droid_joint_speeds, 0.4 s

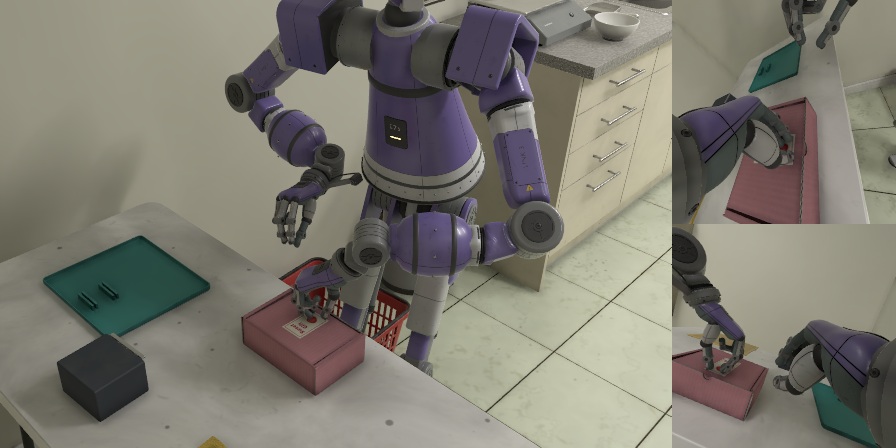R joints 2 53 -69 132 101 70 -65, 259 -116 154, 63 22 -74, 77 -16 61, 16, tips 15 31 124, 24 62 125, 7 63 125, -10 40 66. L joints 48 37 -65 108 52 -52 -16, 357 11 82, 0 0 -100, -28 96 0, 13, tips 15 -33 125, 24 -60 125, 6 -60 125, -10 -40 66. Torso joints 496. Base. Camera 1358 671 1054, -72 -44 -54, -54 84 2

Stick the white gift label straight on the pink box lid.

[0.00, 0.00, 0.00, 0.00, -0.01, 0.00, 0.00, 0.83, 0.000, 0.000, 0.000, 0.000, 0.000, 0.000, 0.000, 0.000, 0.000, 0.000, 0.000, 0.000, 0.05, 0.10, 0.07, 0.19, 0.05, -0.10, 0.09, 0.62, 0.000, 0.024, -0.001, -0.002, -0.029, -0.001, -0.001, -0.030, 0.001, 0.000, 0.000, 0.000, 0.000, 0.000, 0.000, 0.000]
